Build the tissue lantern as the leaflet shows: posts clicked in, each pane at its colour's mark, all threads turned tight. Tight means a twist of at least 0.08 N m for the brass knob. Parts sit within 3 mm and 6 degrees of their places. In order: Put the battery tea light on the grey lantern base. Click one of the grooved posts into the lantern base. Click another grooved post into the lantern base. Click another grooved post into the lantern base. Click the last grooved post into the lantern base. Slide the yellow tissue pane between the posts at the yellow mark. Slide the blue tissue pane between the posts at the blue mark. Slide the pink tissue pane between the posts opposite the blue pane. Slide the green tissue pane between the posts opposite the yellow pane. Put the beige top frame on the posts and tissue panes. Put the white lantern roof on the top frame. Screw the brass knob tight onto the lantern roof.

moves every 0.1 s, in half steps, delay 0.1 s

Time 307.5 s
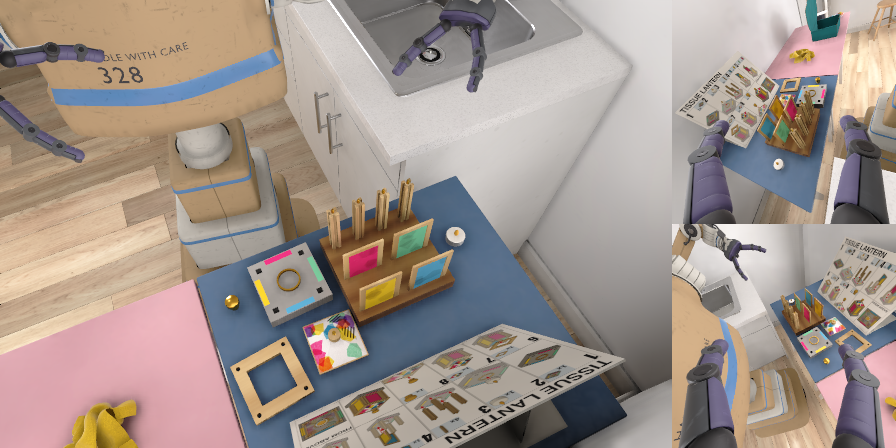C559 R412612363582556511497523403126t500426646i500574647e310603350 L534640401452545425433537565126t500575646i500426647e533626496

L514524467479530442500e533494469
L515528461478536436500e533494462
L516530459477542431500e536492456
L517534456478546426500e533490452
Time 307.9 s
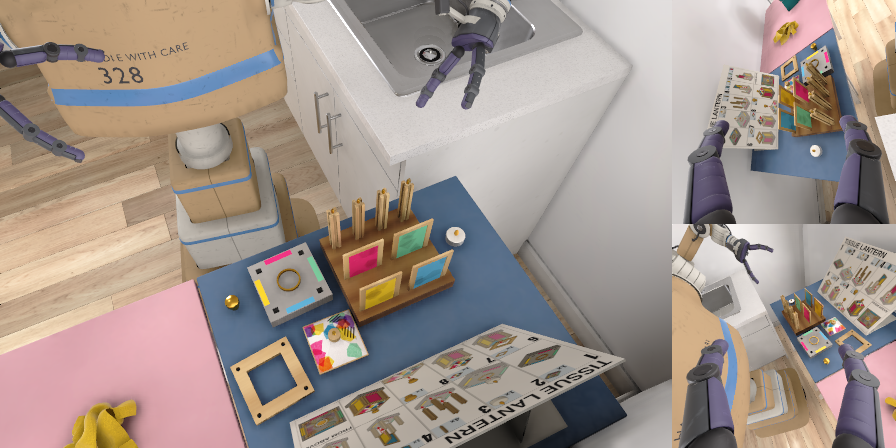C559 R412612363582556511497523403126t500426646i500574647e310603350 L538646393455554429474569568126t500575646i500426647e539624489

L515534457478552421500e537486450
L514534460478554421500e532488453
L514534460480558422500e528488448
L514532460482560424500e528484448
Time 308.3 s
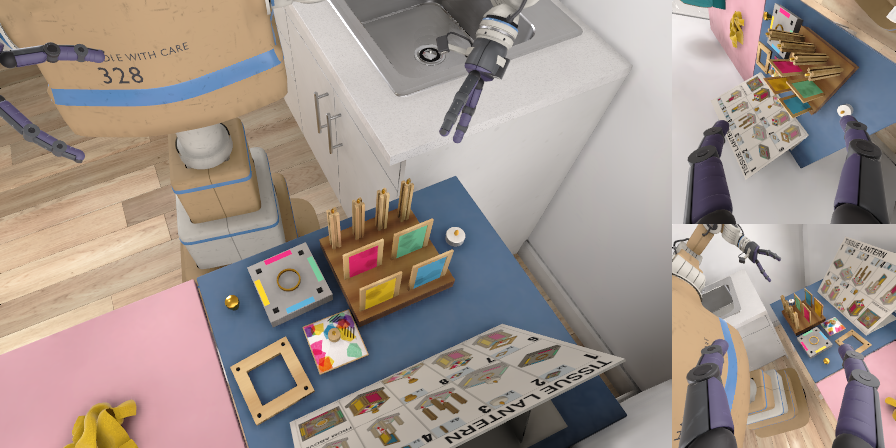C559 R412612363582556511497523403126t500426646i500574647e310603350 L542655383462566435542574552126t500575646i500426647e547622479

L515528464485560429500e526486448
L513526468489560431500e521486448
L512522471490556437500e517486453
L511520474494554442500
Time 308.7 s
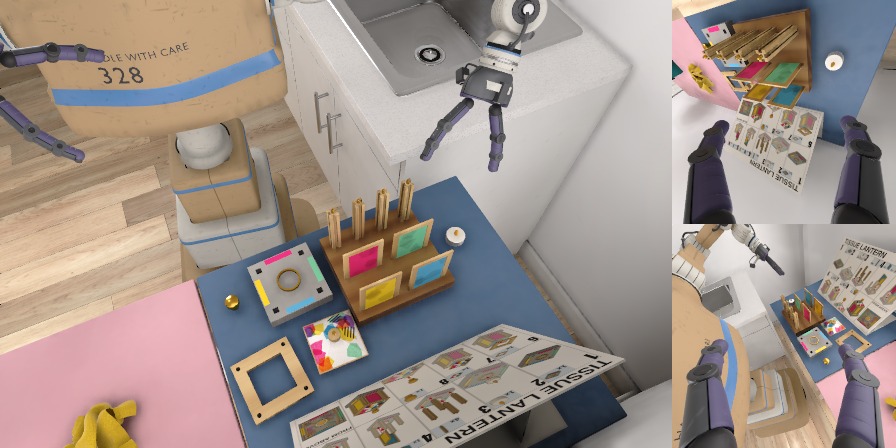C559 R412612363582557511497523403126t500426646i500574647e310603350 L546662375472577443589543514126t500575646i500426647e552619468

L509514477495548448500
L506512484497540459500
L506508487497534466500
L505504490498526475500
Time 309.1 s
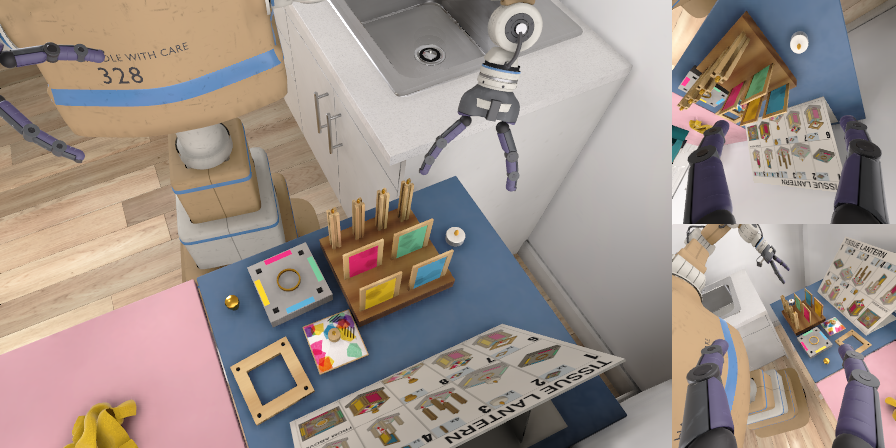C559 R412612363582556511497523403126t500426646i500574647e310603350 L549666371482584448598509480126t500575646i500426647e554616460

L501500494499516487500
hold
L498496501501500497500
hold
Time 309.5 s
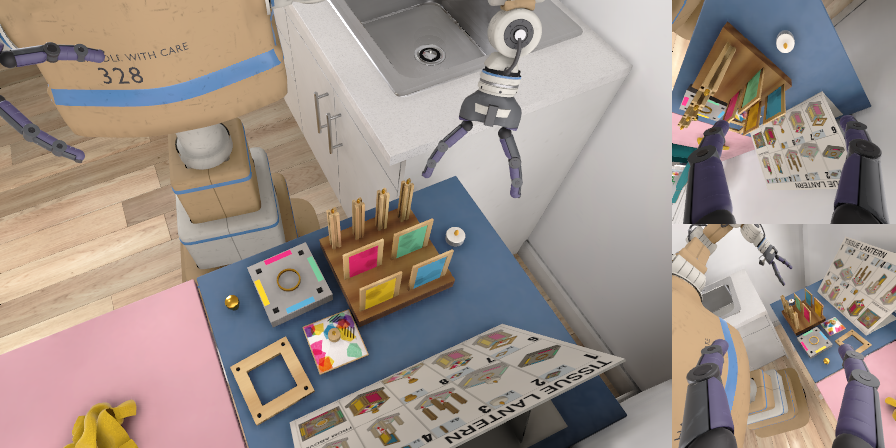C559 R412612363582556511497523403126t500426646i500574647e310603350 L550667369484585449596501470126t500575646i500426647e555615457

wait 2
L497498502
L497494502t500492500i500508500
L497484502498502501500t500488500i500512500
L497482502498504501500t500489500i500511500
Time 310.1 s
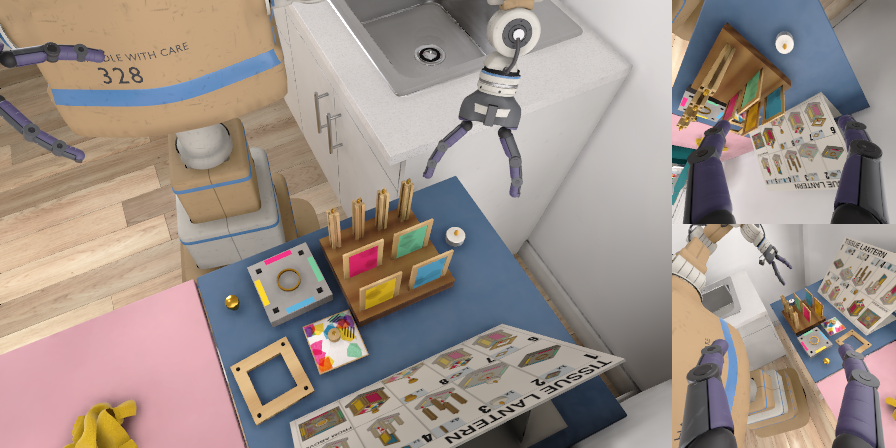C559 R412612363582556511497523403126t500426646i500574647e310603350 L550667369485585450596500471123t500570646i500430647e555615457

L499494503500508500500t500491500i500511500
L499510503500512500500t500493500i500511500
L499526503500516500500i500511500
L500540504500520500500t500495500i500511500
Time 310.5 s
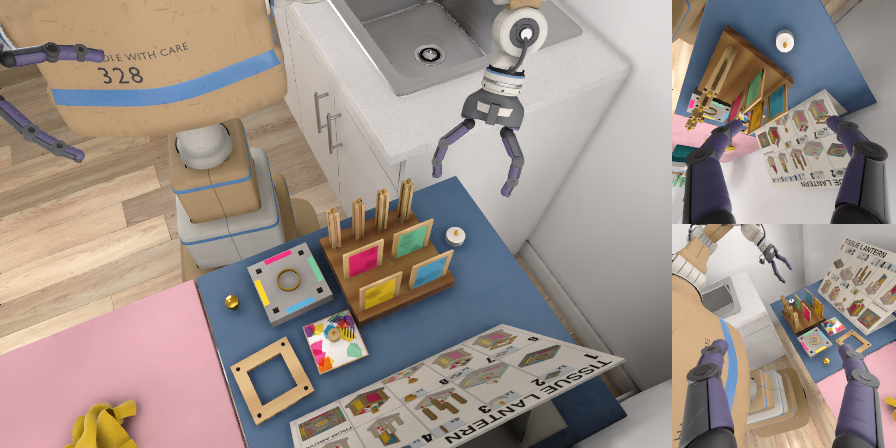C559 R412612363582556511497523403126t500426646i500574647e310603350 L550667369480585450593500464097t500558646i500445647e555615456

L501552502499524498500t500494500i500511500
L501558502499524498500t500493500i500511500
L500560504500526500500t500492500i500511500
L500560504500526500500t500492500i500512500
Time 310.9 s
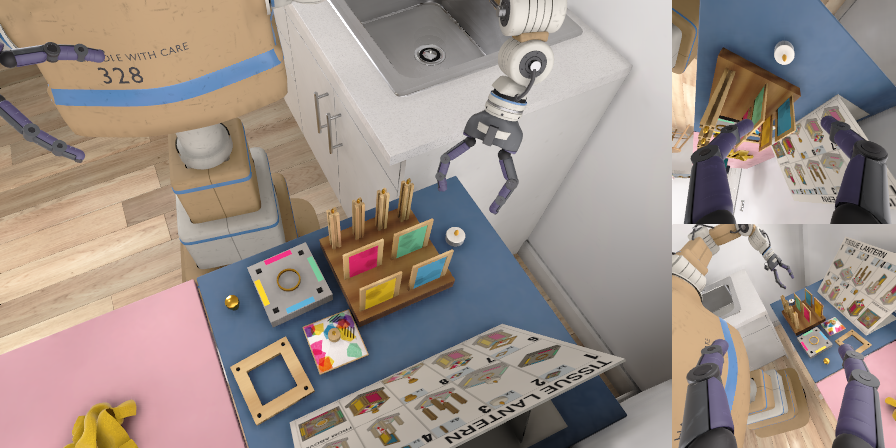C559 R412612363582557511497523403126t500426646i500574647e310603350 L550679370472585455585500448077t500551646i500457647e555616454

L501562502499526498500t500492500i500505500
L501560502499524498500t500492500i500505500
L500554504499522498500t500492500i500503500
L499548503499516498500t500500499i500503499
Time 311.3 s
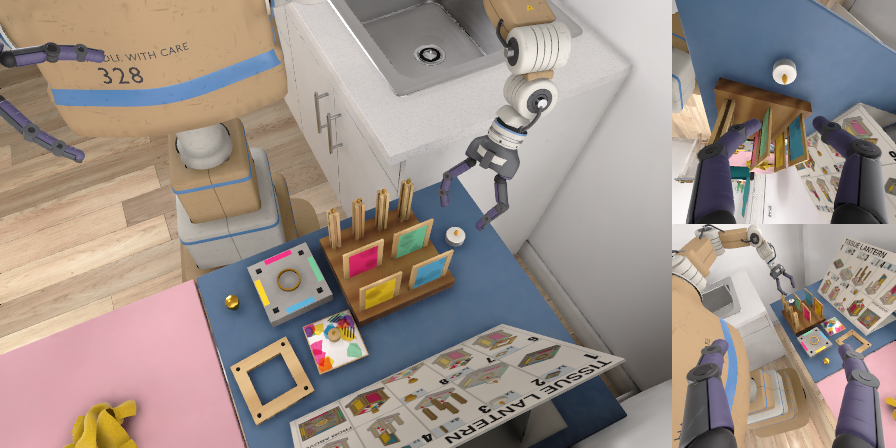C559 R412612363582557511497523403126t500426646i500574647e310603350 L551694370464585461573500432059t500541646i500465647e556617448

L498534501500510500500t500489498i500520495
L499522503t500495500i500501500
L498514501499502498500
L498506501t500499501
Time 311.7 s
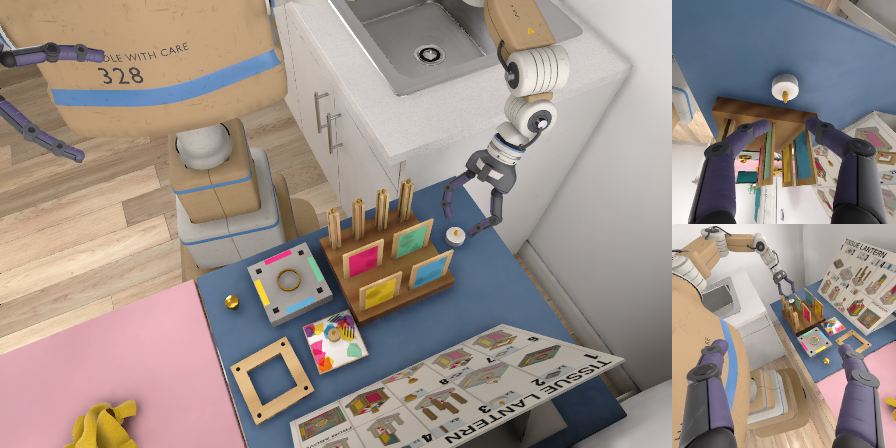C559 R412612363582556511497523403126t500426646i500574647e310603350 L551701370461585464568500427042t500533646i500475645e556619443

L498500501500500500500
L498498501
L497498502
hold
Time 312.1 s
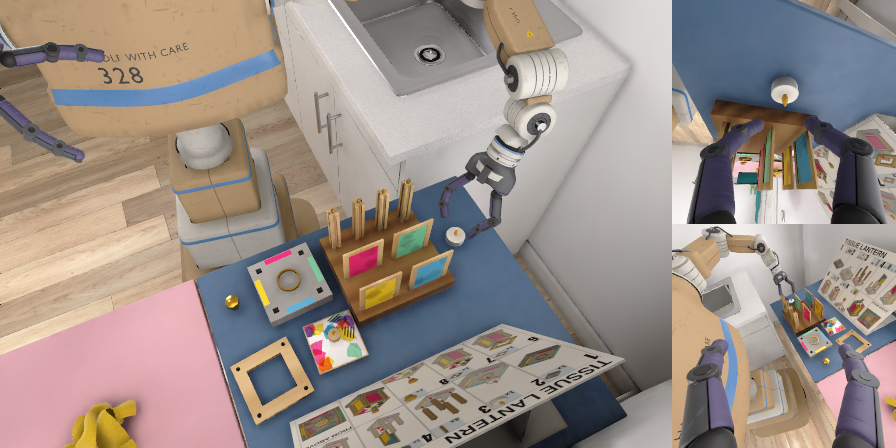C559 R412612363582556511497523403126t500426646i500574647e310603350 L551702370461585464568500427048t500532646i500468647e556619442

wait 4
L497494502
hold
L497494502
hold
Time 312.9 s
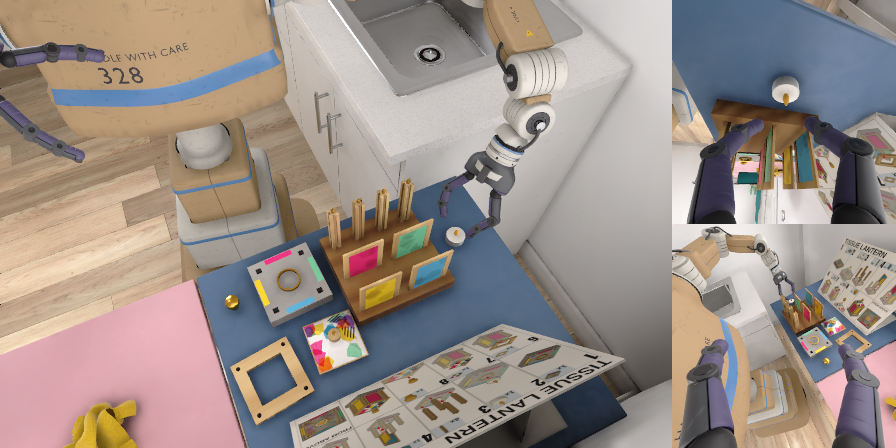C559 R412612363582556511497523403126t500426646i500574647e310603350 L551702370461585464568500427048t500532646i500468647e556619443

hold
L503512501
L506530501502502499500
L504540502
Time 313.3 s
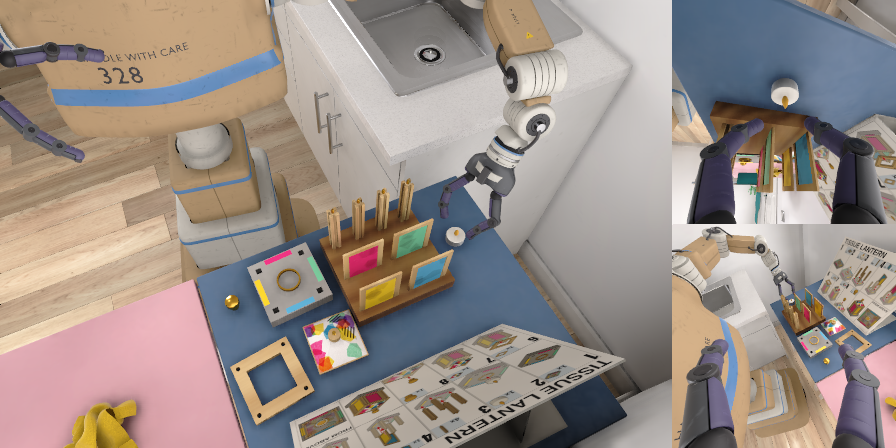C559 R412612363582556511497523403126t500426646i500574647e310603350 L551704370461585464568500427048t500532646i500468647e556619442

L501538502
L498530501
L497518502
L497508502
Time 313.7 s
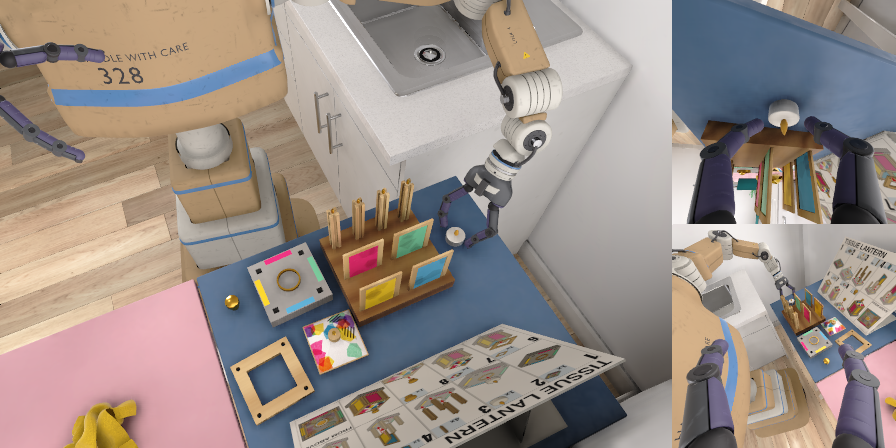C559 R412612363582557511497523403126t500426646i500574647e310603350 L552712370461585465567501426048t500532646i500468647e556622438

hold
L498496501
Lt500495500i500505500
hold
Lt500495500i500505500
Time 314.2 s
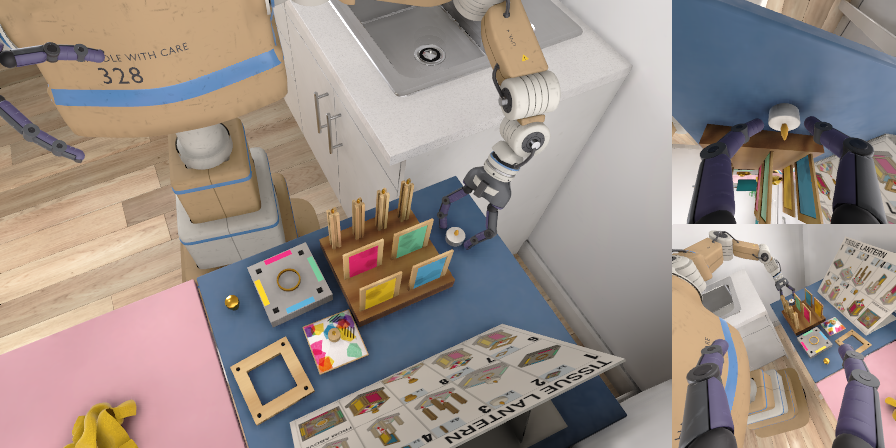C559 R412612363582556511497523403126t500426646i500574647e310603350 L552713370461585465568500426046t500531646i500469647e556623438

Lt500494500i500505500
Lt500495500i500505500
Lt500497500i500505500
Lt500496498i500506498
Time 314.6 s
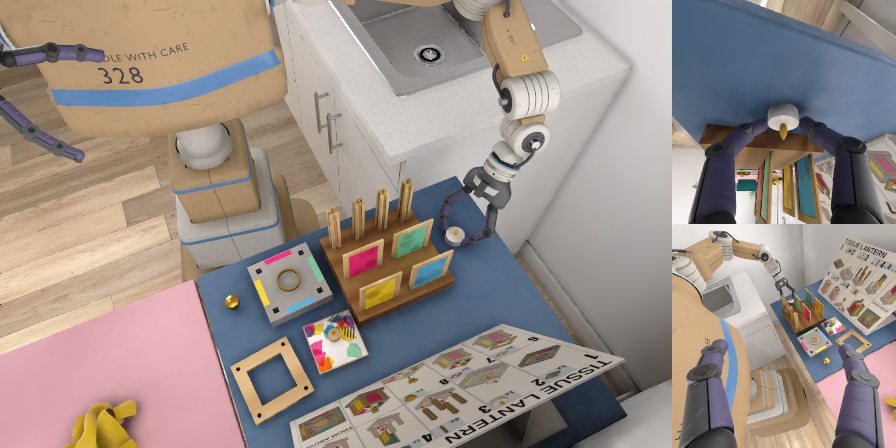C559 R412612363582556511497523403126t500426646i500574647e310603350 L552713370461585465568500426035t500525647i500474647e556622438

Lt500492497i500512496
Lt500488496i500517494
hold
hold
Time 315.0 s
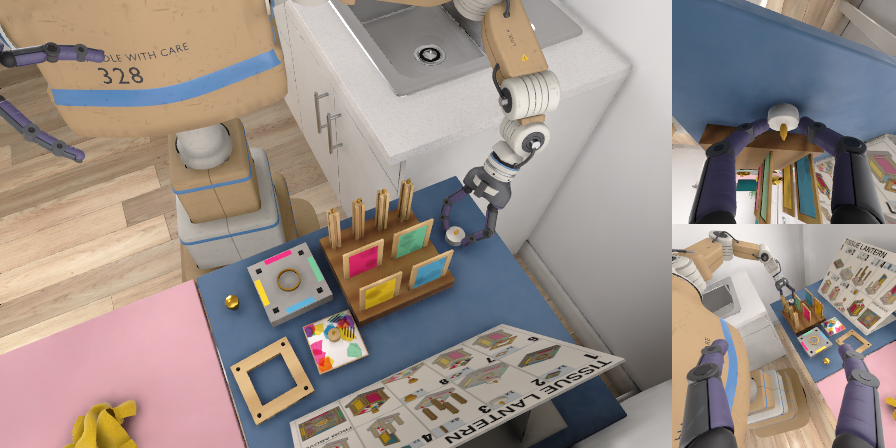C559 R412612363582556511497523403126t500426646i500574647e310603350 L552713370461585465568500426032t500524646i500475646e556622438

L497476502i500516495
L497450502
L499422503
L498402501
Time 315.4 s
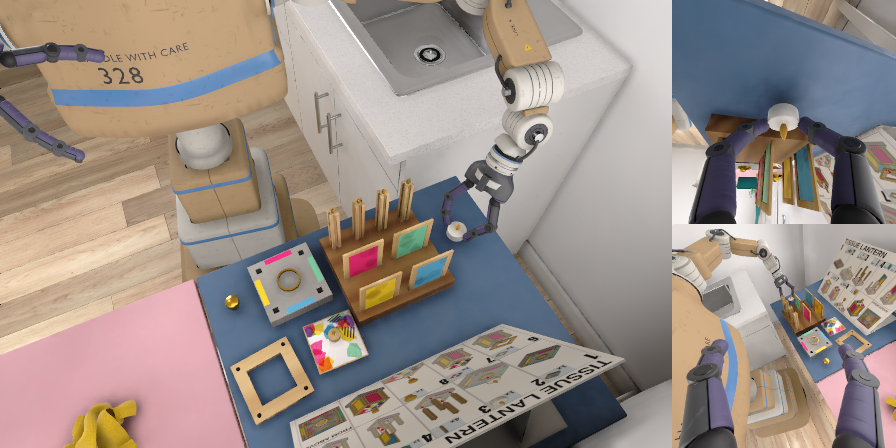C559 R412612363582556511497523403126t500426646i500574647e310603350 L552704370461585464568500426032t500524646i500475646e556620441

L497392502
L493392500
L475396495501496502500
L454406487501494502500
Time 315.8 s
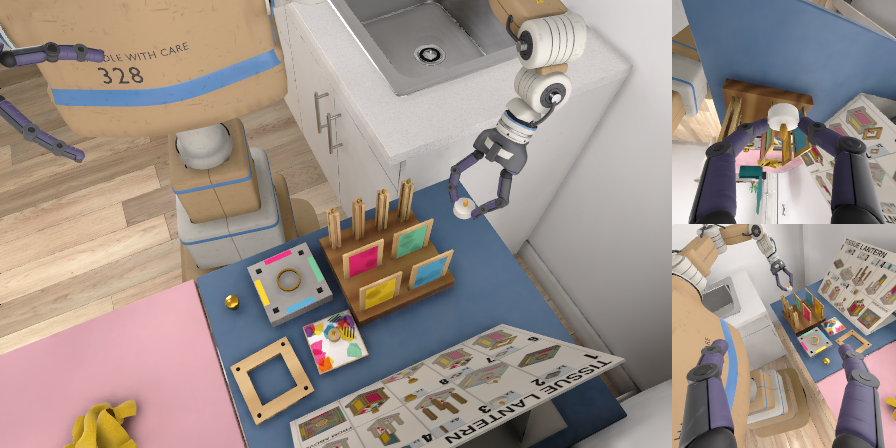C559 R412612363582556511497523403126t500426646i500574647e310603350 L551684370462585464568500427032t500524646i500475646e556616445

L429432482500490500500
L408460476500488500500
L397482474499486503500
L393496471499486503500
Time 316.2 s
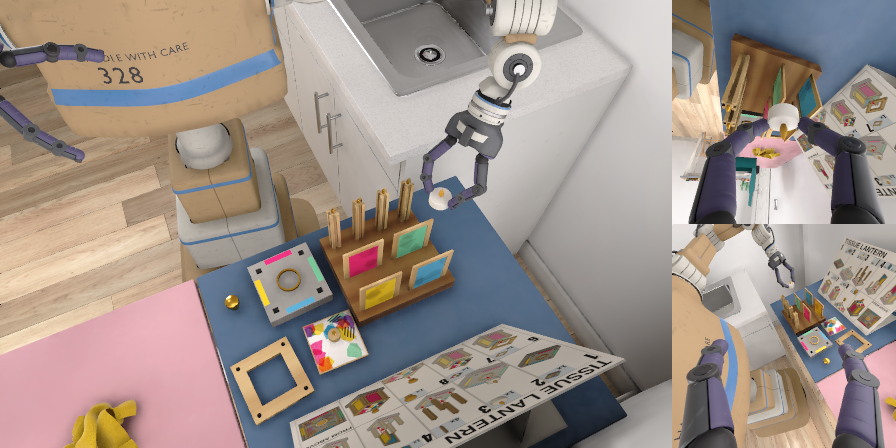C559 R412612363582556511497523403126t500426646i500574647e310603350 L535672366465585461574499433032t500524646i500475646e556614447

L392502470499486503500
Re498500501 L393502471498484501500e499490451
L394500473498484501500e496486438
L394500473498484501500e488486419
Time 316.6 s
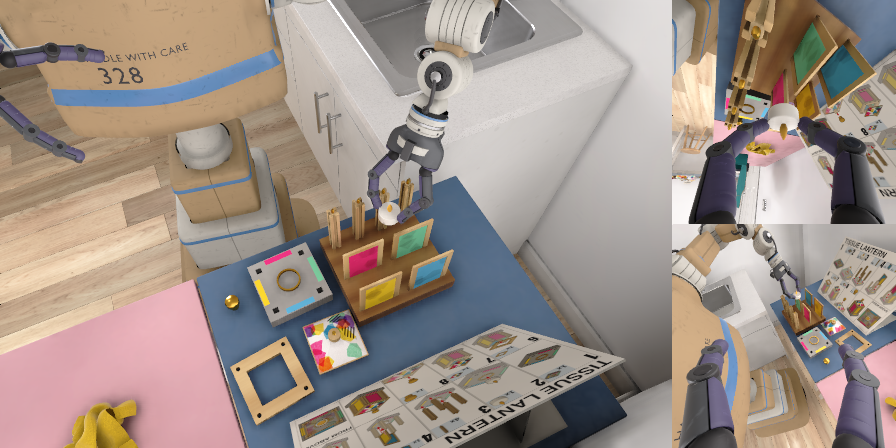C559 R412612363582557511497523403126t500426646i500574647e310603350 L513673359470585457581499442032t500524646i500475646e556613440

L396502472499486503500
L396502472499486503500
L394502473500484500500
L396504472500484500500
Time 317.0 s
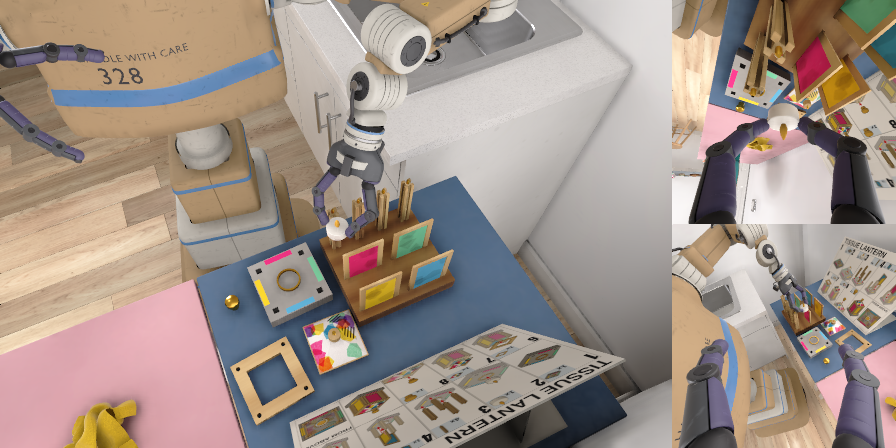C559 R412612363582557511497523403126t500426646i500574647e310603350 L490674352474585454587500451032t500524646i500475646e552610420

L404516474498486501500
L415532479498486501500e426500400
L436554486500490500500
L459570491500494500500
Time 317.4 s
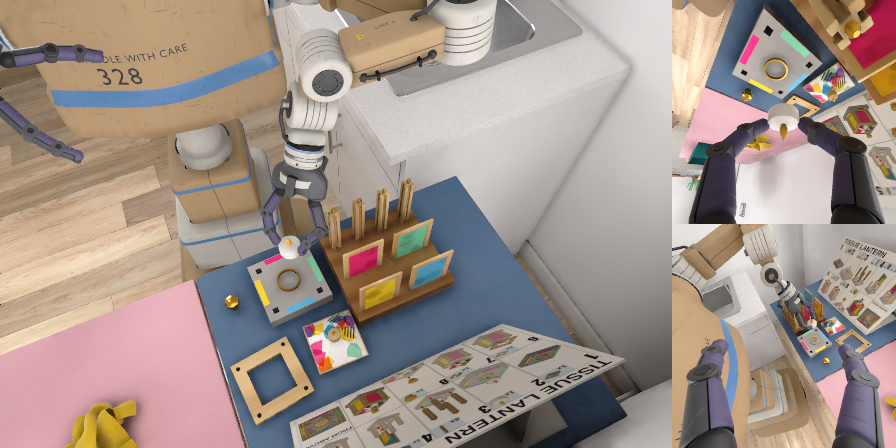C559 R412612363582556511497523403126t500426646i500574647e310603350 L471680346479585451592500461032t500524646i500475646e538608395

L482578498
L497578502
L502564503
L502546503
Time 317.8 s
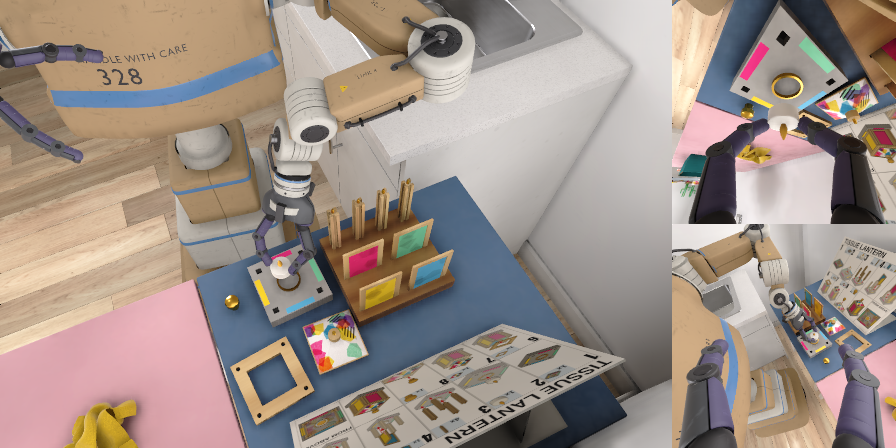C559 R412612363582556511497523403126t500426646i500574647e310603350 L467697345480585451593500462032t500524646i500475646e532620389

L502526503
L502512503
L501504502
hold
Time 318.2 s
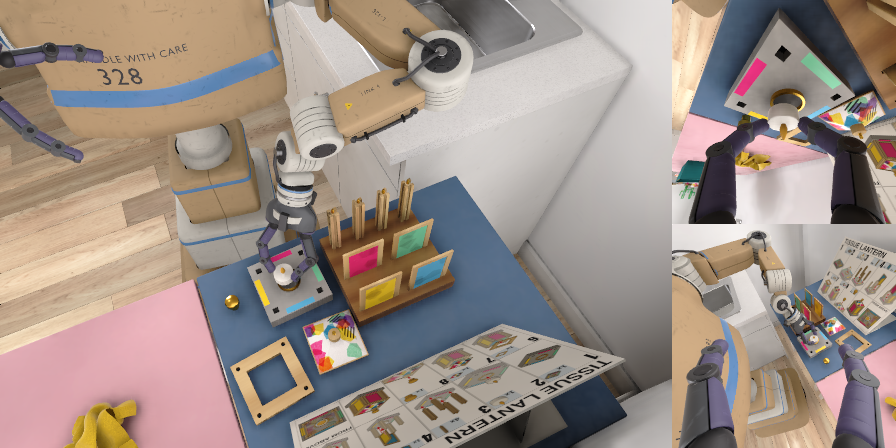C559 R412612363582556511497523403126t500426646i500574647e310603350 L467702345480585451593500462032t500524646i500475646e532626390

L499498503
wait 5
L501498502
hold
hold
hold
L508502502501500502500t500483494i500524491
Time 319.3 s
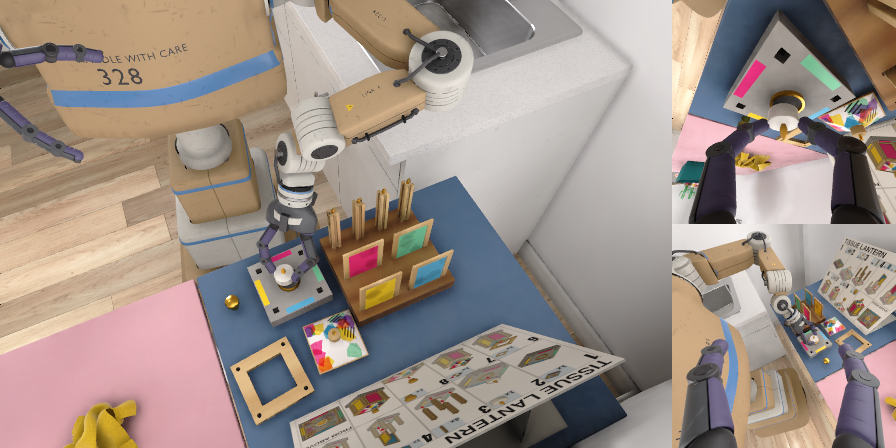C559 R412612363582556511497523403126t500426646i500574647e310603350 L467703345480585451593500462032t500524646i500475646e533627391

L513508501t500478491i500531487
L508506502501500502500
Li500532487
L499500503t500479492
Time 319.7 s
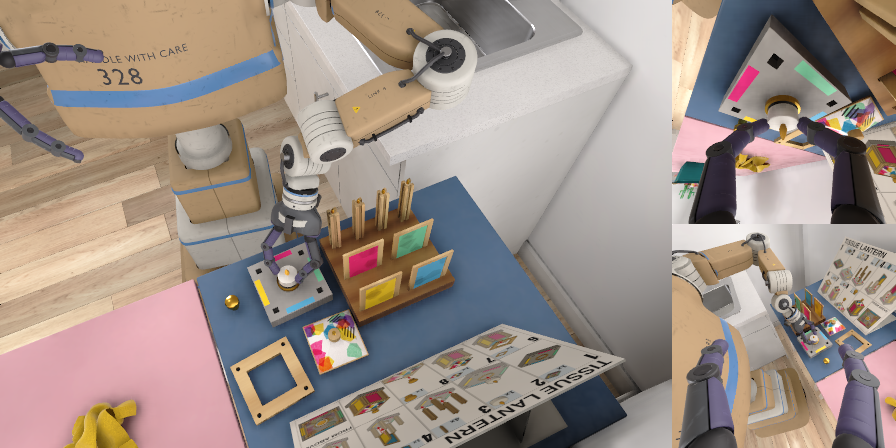C559 R412612363582556511497523403126t500426646i500574647e310603350 L469704345479585451593501462031t500523645i500475646e534628393

L499504503
L499504503
L500504500
L501508502
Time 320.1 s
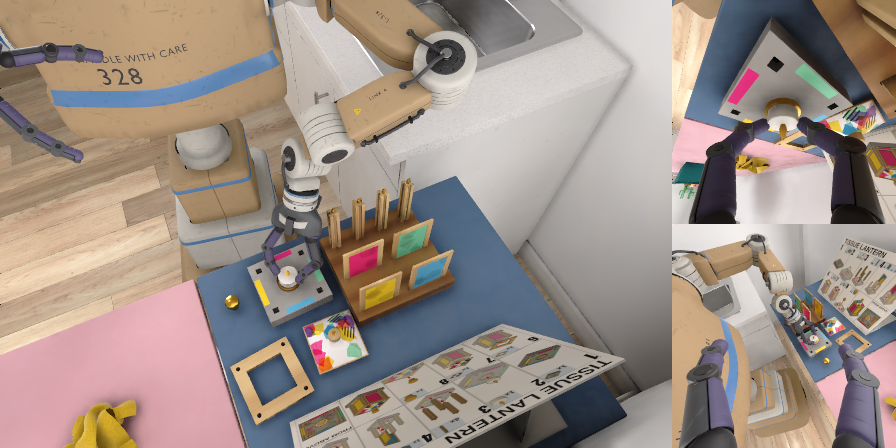C559 R412612363582556511497523403126t500426646i500574647e310603350 L469705345479585451593501462031t500523645i500476646e535629393

L499510503
L499508503
L499506503
L499502503
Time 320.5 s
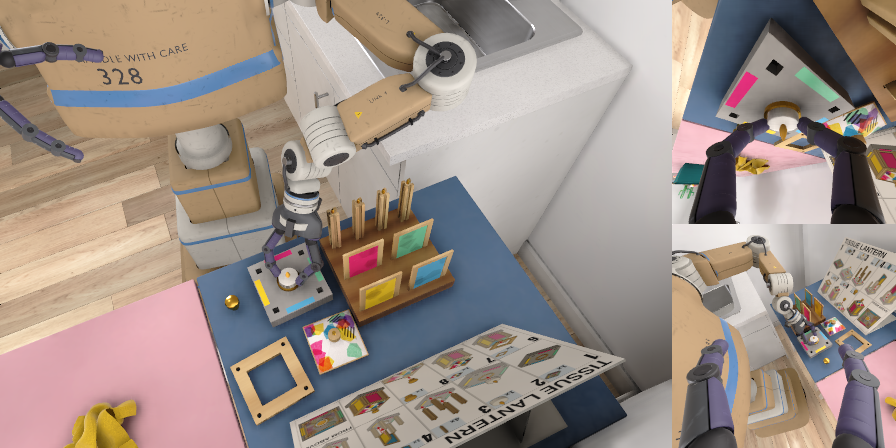C559 R412612363582556511497523403126t500426646i500574647e310603350 L469706345479585451593501462031t500523645i500476646e535630393

L499498503
L499496503
L499494503
L499494503
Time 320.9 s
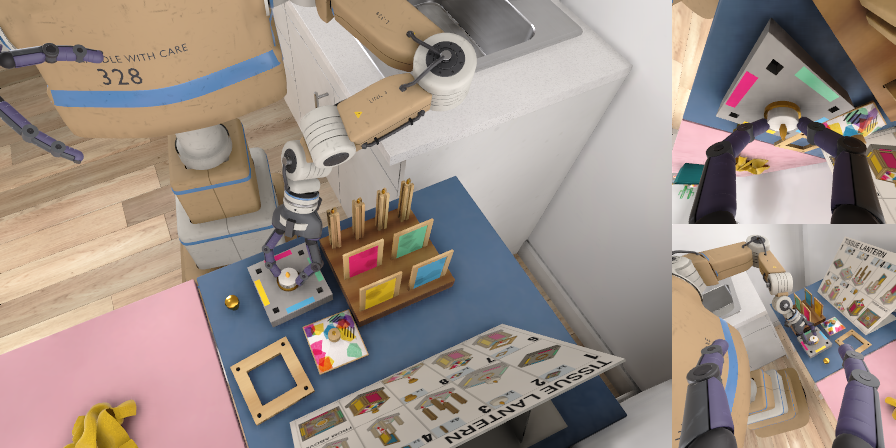C559 R412612363582556511497524403126t500426646i500574647e310603350 L469706345479585451593501462031t500523645i500476646e535630393

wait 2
Lt500489497i500517495
L499498503t500499500i500501500
Lt500502500i500498500
L501496502t500504500i500496500
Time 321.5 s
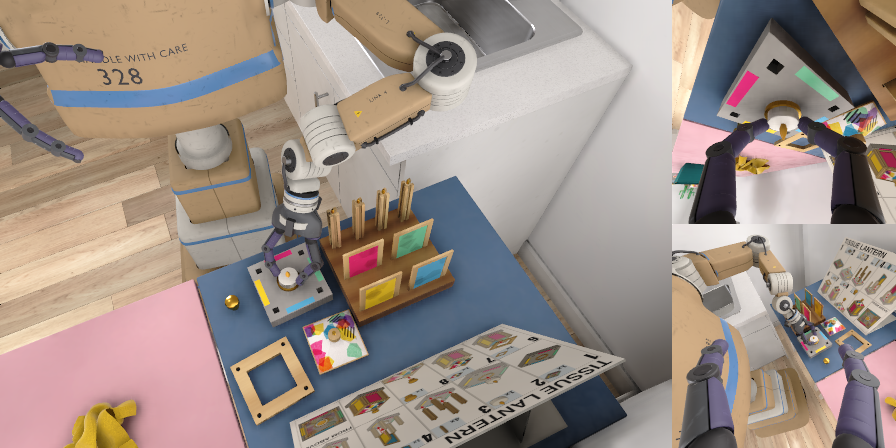C559 R412612363582556511497523403126t500426646i500574647e310603350 L469706345479585451593501462033t500524646i500474647e535629393

L501478502t500507500i500494500
L502454503500502500500t500501500i500501500
L508430509500508500500t500498500e512442504
L515420516500516500500t500497500e526440521
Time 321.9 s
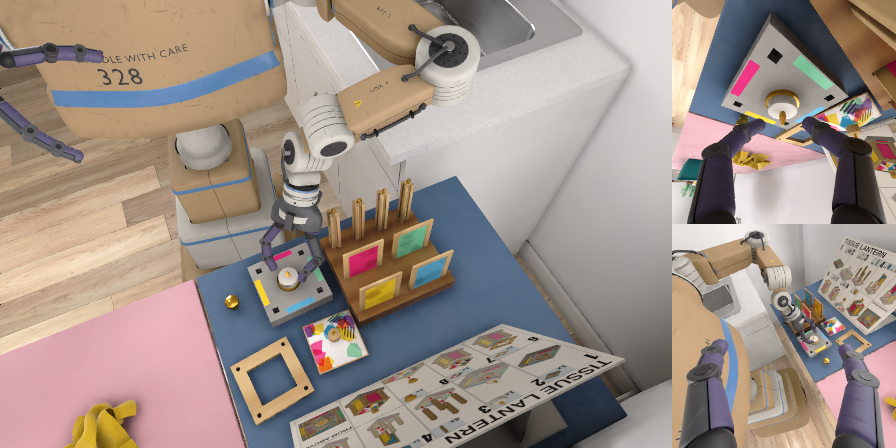C559 R412612363582556511497523403126t500426646i500574647e310603350 L469700345478585452592501461041t500529646i500471647e535626393

L525430524500526500500e539458546
L533446529499534498500e546472561
L537456531500536500500
L537460531500536500500
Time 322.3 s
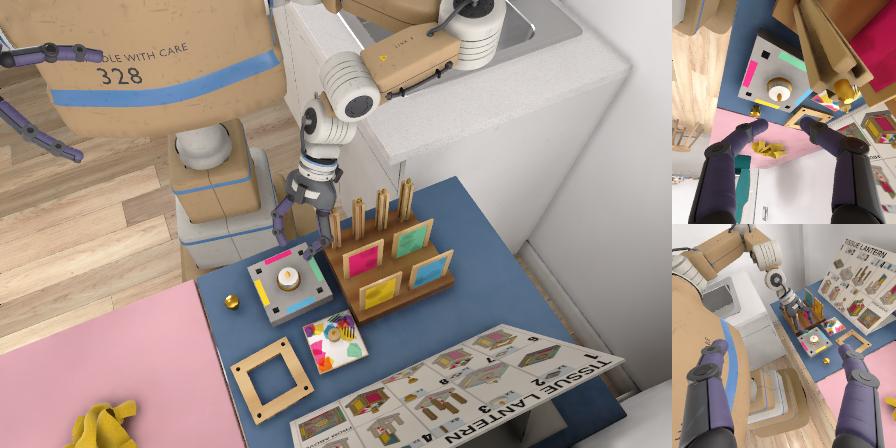C559 R412612363582556511497523403126t500426646i500574647e309603350 L475686351469585457582500443036t500527646i500474646e543616402

L537460531500536500500
L535460532500538500500
L535462532500536500500
L535462532500536500500
